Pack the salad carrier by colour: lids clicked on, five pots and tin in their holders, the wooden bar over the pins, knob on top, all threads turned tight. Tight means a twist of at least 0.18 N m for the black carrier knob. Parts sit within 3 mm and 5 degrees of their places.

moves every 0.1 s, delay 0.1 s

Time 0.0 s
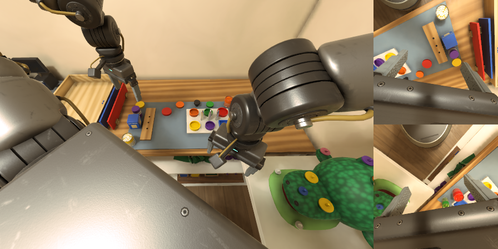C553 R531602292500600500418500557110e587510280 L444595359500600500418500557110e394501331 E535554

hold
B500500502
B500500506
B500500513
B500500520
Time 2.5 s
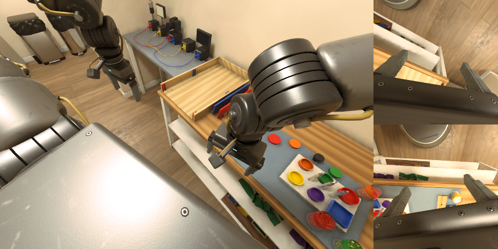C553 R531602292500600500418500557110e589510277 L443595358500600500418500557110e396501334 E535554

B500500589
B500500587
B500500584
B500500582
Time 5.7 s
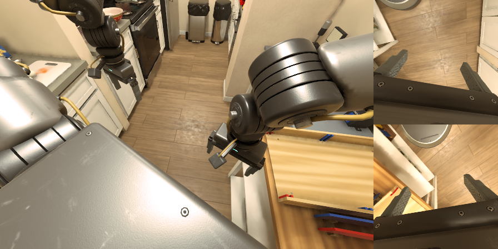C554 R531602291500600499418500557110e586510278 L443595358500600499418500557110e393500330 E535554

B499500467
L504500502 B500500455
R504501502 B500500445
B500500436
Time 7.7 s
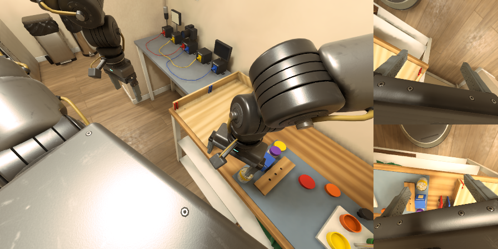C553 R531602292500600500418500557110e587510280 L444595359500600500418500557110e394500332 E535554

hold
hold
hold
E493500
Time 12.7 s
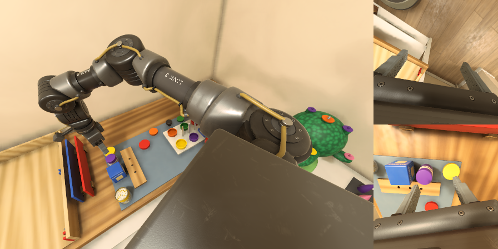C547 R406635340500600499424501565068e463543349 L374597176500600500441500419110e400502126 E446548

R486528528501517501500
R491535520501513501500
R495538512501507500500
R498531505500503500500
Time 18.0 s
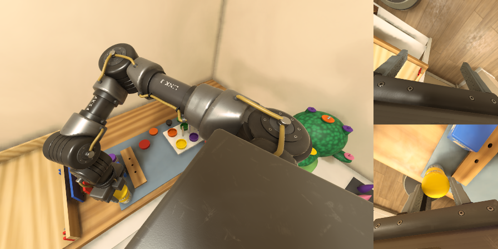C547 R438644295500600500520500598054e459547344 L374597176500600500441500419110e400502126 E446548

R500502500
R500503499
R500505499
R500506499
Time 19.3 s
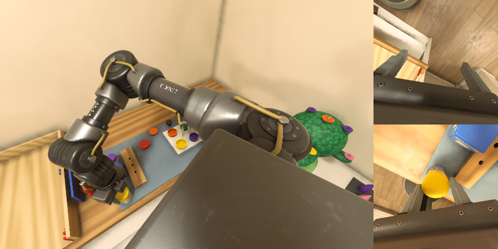C547 R438648294500600500521500598054e459551344 L374597176500600500441500419110e400502126 E446548

R500508500
R500511500
R500513501
R500513501
hold
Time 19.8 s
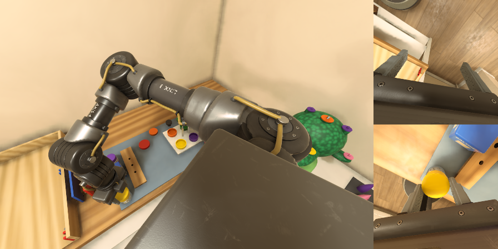C547 R437649295499600500521500598054e458552344 L373597176500600500441500419110e399503126 E446548

hold
R501507501
R501502501500500499510
R501501500
hold
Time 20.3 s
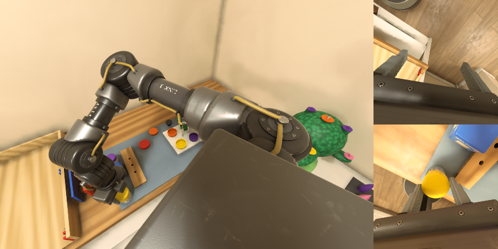C547 R437649295499600500521500598056e458551344 L374597176500600500441500419110e400502126 E446548

hold
hold
hold
hold
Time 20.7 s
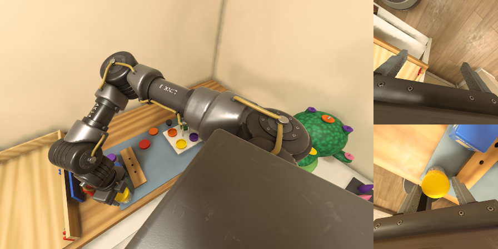C547 R438649294500600501521499598064e458551343 L373597176500600500441500419110e400502126 E446548

R499490501
R500480501
R500470500
R501469499
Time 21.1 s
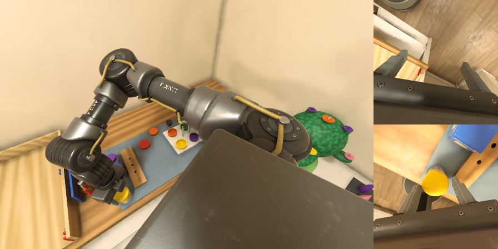C548 R438645295500600501521499598064e459549344 L374597176500600500441500419110e400502126 E446548

R500478500
hold
hold
R500500500
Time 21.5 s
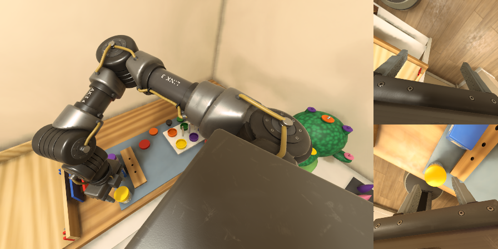C547 R438637294500600501521499598064e460542344 L373597176500600500441500419110e400502126 E446548

hold
B500500495
B500500482
L500500501 B500500463
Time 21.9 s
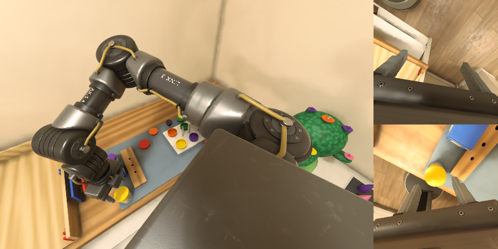C547 R438637294500600501521499598064e460542344 L374597176500600500441500419110e400502126 E446548

R501501502 B500500447
R501501503 L500499504 B500500437
B500500437
B500500442
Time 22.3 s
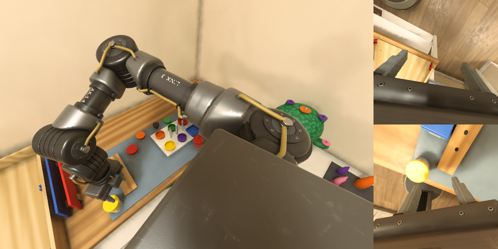C547 R438637294500600501521499598064e460542344 L373597177500600500441500419110e400502126 E446548

B500500456
B500500475
L500501497
R499500498
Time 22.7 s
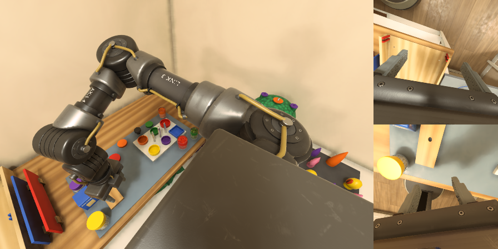C548 R438637294500600500521500598064e460542344 L373597177500600500441500419110e400502126 E446548

hold
hold
L501499501
hold
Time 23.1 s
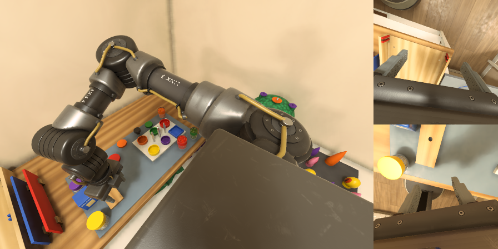C547 R438637294500600501521499598064e460542344 L373597176500600500441500419110e400502126 E446548

hold
hold
R497501505500501500500
R493503512500503500500
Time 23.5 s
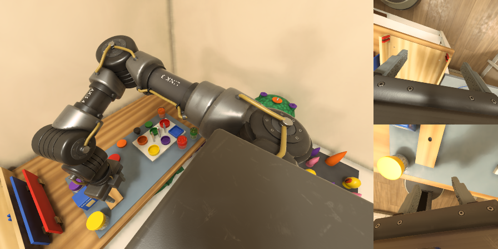C547 R438637294500600501521499598064e460542344 L374597176500600500441500419110e400502126 E446548

R486507524500507500500
R480510534500509500508
R474512542500511500500
R472513545500512500500
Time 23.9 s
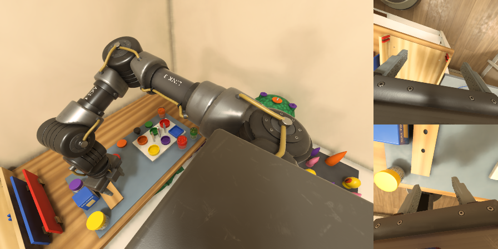C547 R434639300500600501527499596064e462544348 L374597176500600500441500419110e400502126 E446548

R471513546500513501500
R472514546500513501500
R472514545500512501500
R473515544500512500500
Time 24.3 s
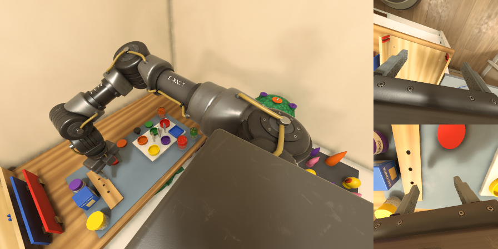C547 R422645320500600500544500590072e466548352 L374597176500600500441500419110e400502126 E446548

R476516538500510500500
R481515530501508501500
R487513519501505501500
R493510510501503501500
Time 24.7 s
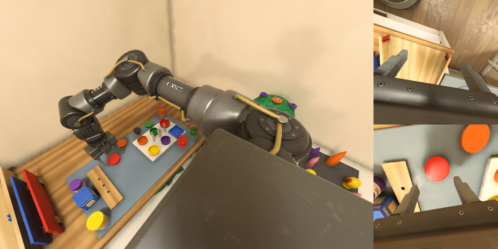C548 R412651335501600500556500583072e464554350 L374597176500600500441500419110e400502126 E446548

hold
R500502501
hold
hold
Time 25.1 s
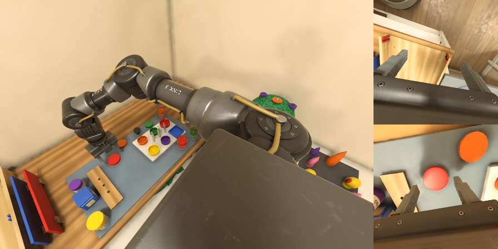C547 R410654338500600500558500581072e464556349 L374597176500600500441500419110e400502126 E446548

hold
R499506499
R499513499
R500518499e496509495
R500517500
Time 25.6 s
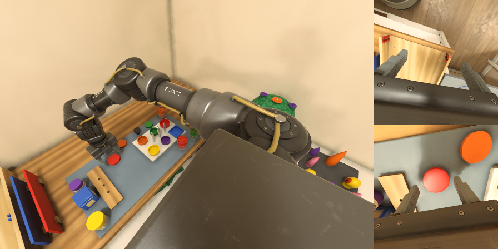C547 R410656338500600500558500581072e463558349 L374597176500600500441500419110e400502126 E446548

R500513500
R500508500
R500503501
hold
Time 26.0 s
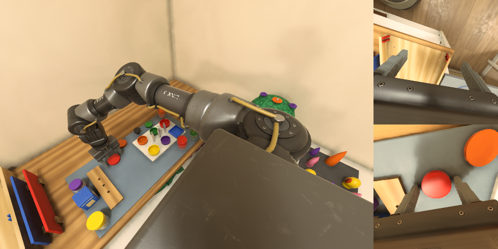C547 R410661338500600500558500581072e462560347 L374597176500600500441500419110e400502126 E446548

hold
R500500500500500500473
hold
hold
hold
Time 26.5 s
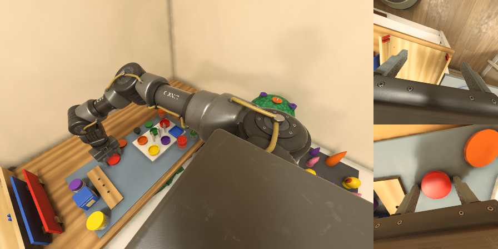C547 R410662338500600500558500581062e462561347 L374597176500600500441500419110e400502126 E446548

hold
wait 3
R505495501
R511490503
R524485507
